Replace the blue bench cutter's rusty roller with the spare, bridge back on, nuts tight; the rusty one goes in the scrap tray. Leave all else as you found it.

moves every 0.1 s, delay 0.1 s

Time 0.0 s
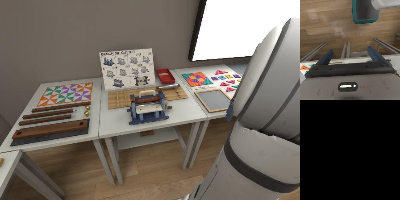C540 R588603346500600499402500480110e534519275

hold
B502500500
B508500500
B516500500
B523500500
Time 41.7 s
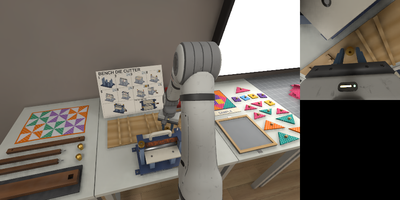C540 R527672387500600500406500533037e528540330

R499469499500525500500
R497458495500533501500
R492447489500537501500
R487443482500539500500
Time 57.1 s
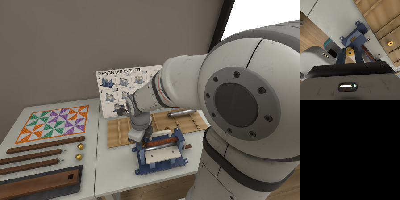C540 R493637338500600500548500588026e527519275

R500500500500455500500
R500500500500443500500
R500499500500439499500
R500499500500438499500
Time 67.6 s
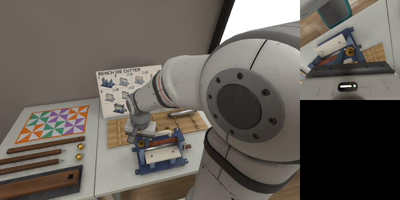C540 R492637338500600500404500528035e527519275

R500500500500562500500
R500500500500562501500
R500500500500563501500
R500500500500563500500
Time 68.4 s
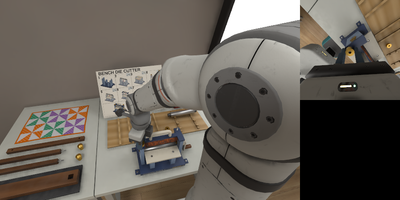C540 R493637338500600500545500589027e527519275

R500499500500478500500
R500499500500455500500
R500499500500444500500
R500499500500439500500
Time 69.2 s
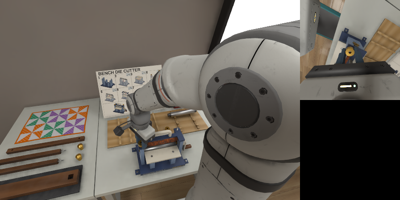C540 R493637338500600500425500566026e527519275

R500499500501438500500
R500499499501438500500
R500499499500438500500
R500499499500437499500
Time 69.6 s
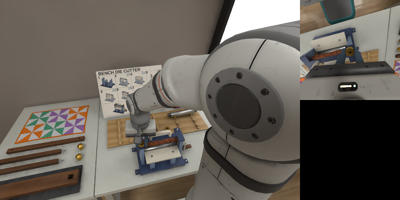C540 R492637338500600500401500483026e527519275

R500499499501437499500
R501499500501438500500
R501499500501438499500
R501499500501437499500
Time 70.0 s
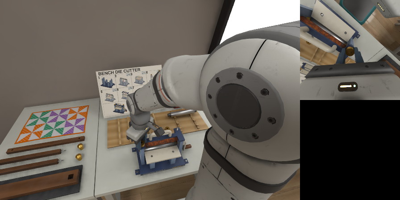C540 R493637338499600500462500408026e527519275

R501499500501437499500
R501499500501438499500
R501499500501438499500
R501499500501438500500
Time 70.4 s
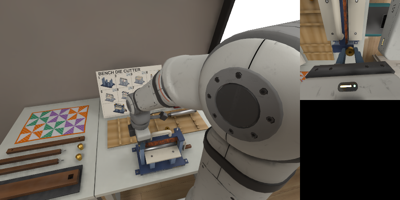C540 R492636338500600499549500413026e527519275

R501498500501437500500
R500498500501437500500
R500498500501439499500
R500498500500448499500
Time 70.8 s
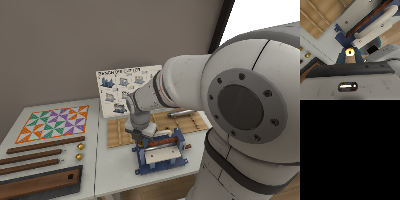C540 R492636338500600500596500473026e527519274

R500498500500459500500
R500498500500476500500
hold
hold
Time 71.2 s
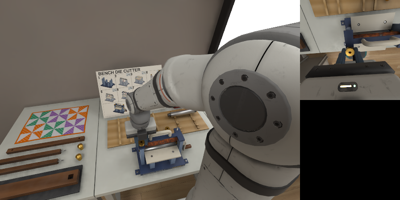C540 R492635338500600500597500522026e527519274

hold
R500492500
R500484501
R500480507500501500500
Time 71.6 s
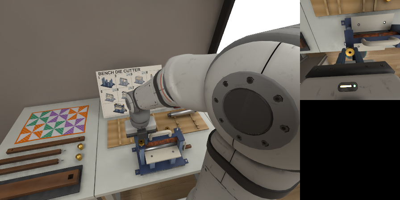C540 R492633338500600500597500522026e528519273

R500484516500502500500
R498498533500504500500
R497513548500506500500
R497526557500507500500
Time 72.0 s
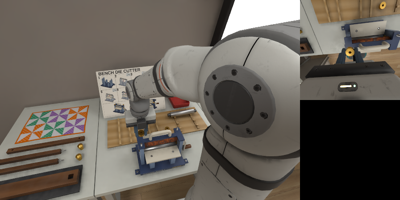C539 R492630348500600500598500518026e527519276

R497533557500507500500
R497538553501507500500
R497544550501507500500
R498549541501507500500
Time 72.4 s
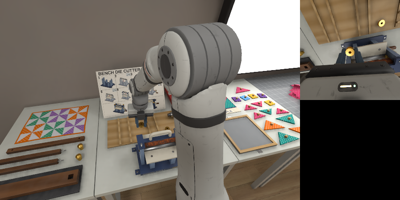C540 R491644371500600499600500508026e517525301

R498552531501506500500
R499546518501504500500
R499537508501502500500
R500526502
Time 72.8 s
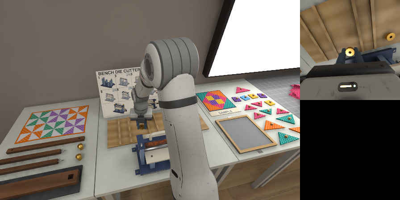C540 R490665382500600500600500500026e511537323

R500518500
R500510499
R500505499
hold
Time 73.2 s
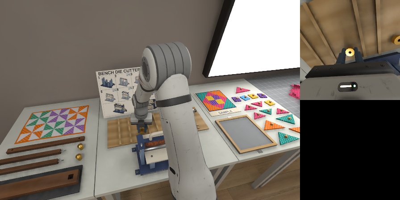C540 R490671382500600500600500500026e509540327

R500500500
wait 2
R500500500
R500501500
R500502500
hold
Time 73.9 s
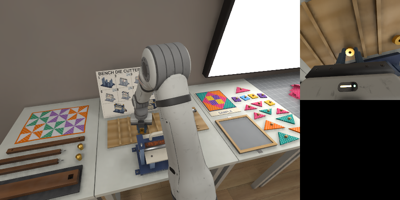C540 R490671382500600500600500500026e509540327

hold
hold
R500500500500500500511
hold
hold
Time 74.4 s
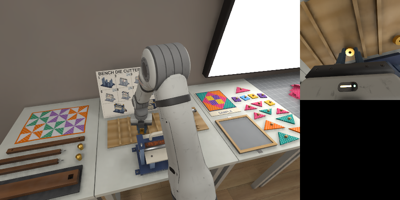C540 R490672382500600500600500500028e509540327

hold
R500495500500503500500
R500488500500507500500
R501477499500514501500
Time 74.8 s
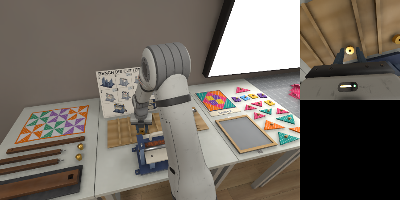C540 R490669382500600500600500496037e510539326

R502466497500522501500
R505455493500529500500
R510446487500532500500
R516443479499533500500
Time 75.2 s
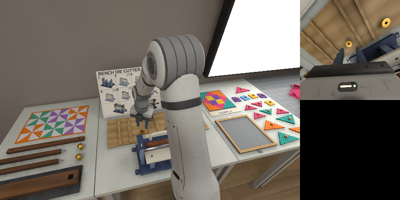C540 R492652379500600501591501459037e515531314

R522446471499533500500
R526453465499534500500
R530458460500534500500
R532465458499533500500
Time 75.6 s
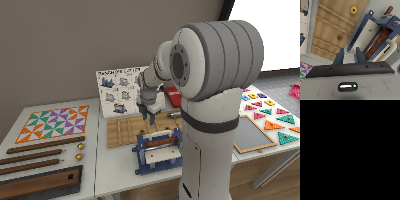C540 R501633368499600500565501424037e521523297

R532471458499532500500
R527484464499527500500
R520499473499520499500
R512513485499512499500
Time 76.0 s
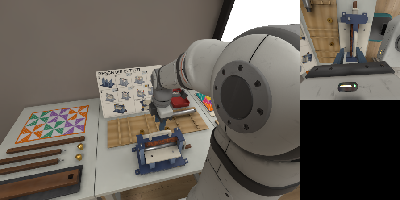C539 R513624352499600501529501404037e529519274

R505522494
R502525499500501500500
R501522500
R500514501500500500463
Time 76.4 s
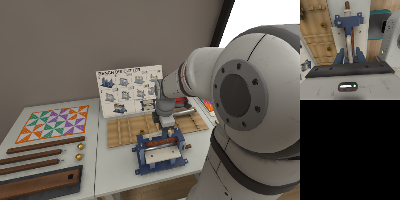C540 R515632349500600500521500402037e529519274

R500506500
hold
hold
hold
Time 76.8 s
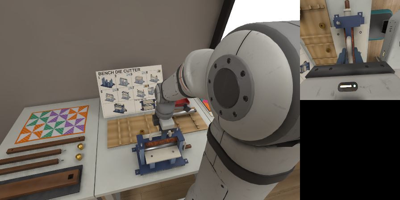C540 R515635349500600500521500402015e529519277

hold
hold
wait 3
R500492500
R500484500
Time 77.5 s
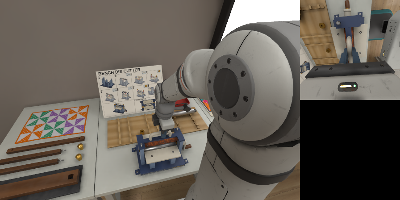C540 R515635349500600500521500402013e529519277

R500476500
R499472501
R498471509
R496476518
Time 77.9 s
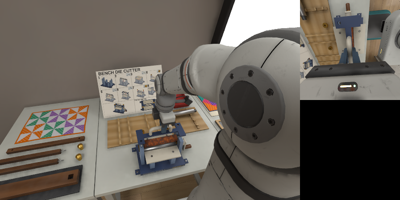C540 R515625350500600500522500402013e530519272

R492492533
R489509545
R488523551
R488531552
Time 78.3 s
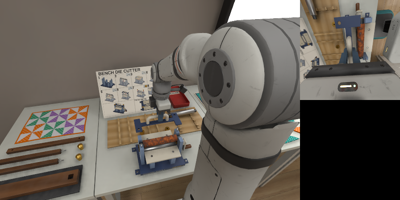C540 R511625367500600500521500402013e526521288

R488536550
R488539549
R489541546
R489543543
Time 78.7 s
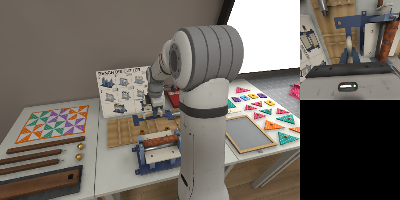C540 R507639385500600499521499402013e522527307

R491546537
R493546530
R496540518
R498532508
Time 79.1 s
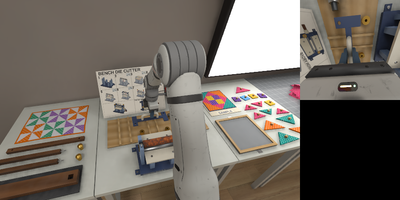C540 R503660400500600500521500402013e517541330

R499522502
R499515500
R500509499
R500504499
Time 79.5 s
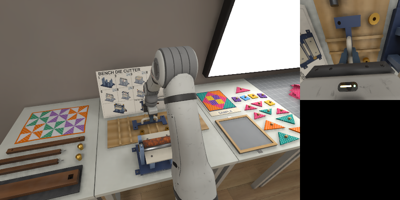C540 R503667401500600500521500402013e516544334

hold
R500503499
hold
hold
R500499500
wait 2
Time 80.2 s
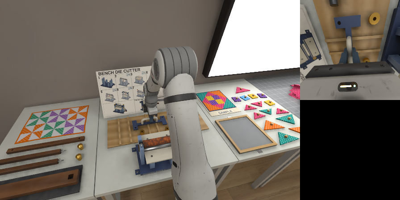C540 R503667401500600500521500402013e516545335

hold
R500500500500500500511
hold
hold
hold
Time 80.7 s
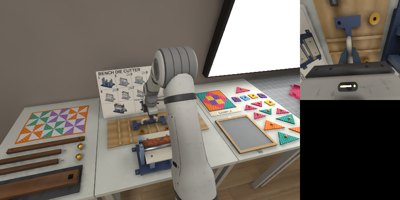C540 R503667401500600500522500402023e516545335

hold
R500496499
R500490499500500500528
R501479495500500501500
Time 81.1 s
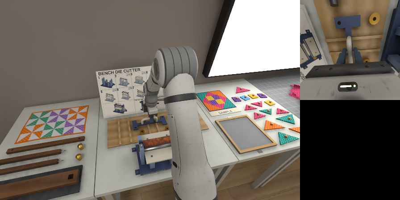C540 R503666401500600500521500402028e516544334

R503470489
R506464476499500504500
R508463461498500507500
R510465451498500509500
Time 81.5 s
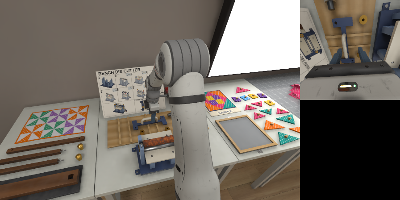C540 R505652391494600499521500402052e521534321

R511469446497500510500
R511473444497500511500
R511475443497500511500
R511479443497500511500
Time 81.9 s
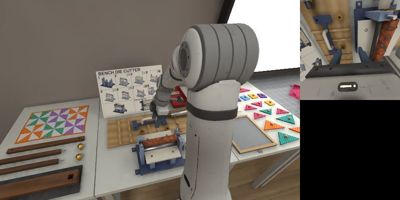C540 R509641372481598497521501402052e526526305

R511485445497500510500
R509496456497500508500
R506508470498500506500
R503519484
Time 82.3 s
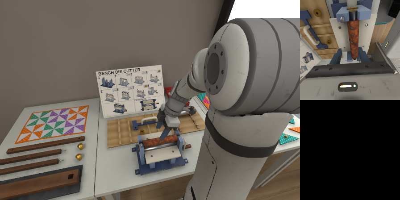C539 R512637351468595494521501402052e530520286

R501524494
R500523499499499500500
R500519501499500500460
R501512501500500500460
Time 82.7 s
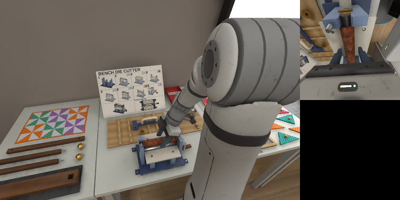C540 R513646348466594493522500402052e531521290

R500505500500500500460
R500501499500500500460
R500499500500500500465
hold
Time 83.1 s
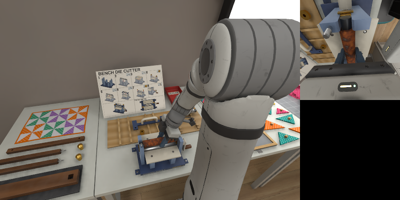C540 R513648349466594493521500402032e531522293

hold
hold
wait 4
R500491500
R500482500
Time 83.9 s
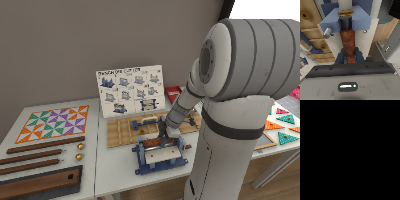C540 R513648348466594493521500402032e531522293

R501473500
R503466501500501500500
R508463509500504500500
R514465517500509501500
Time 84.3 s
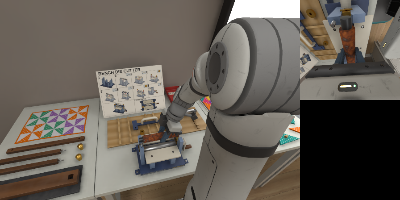C540 R514636350467594493519500402032e531520283

R523474530500515501500
R530485541500519500500
R532496547500521500500
R532502549500522501500
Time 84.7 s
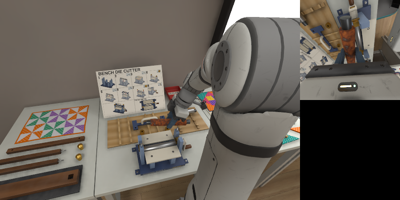C540 R524629363466594500498500400032e532520286

R530507549501522501500
R528509549501522500500
R526512549500522500500
R525512550500522500500
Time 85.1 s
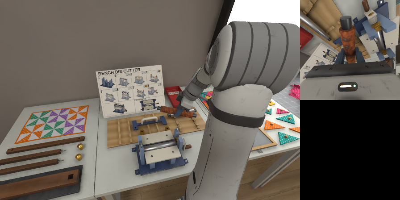C540 R537634386468594512462499407032e538526304

R523514551501522500500
R521515551501522500500
R518516551501522500500
R517516552501522500500
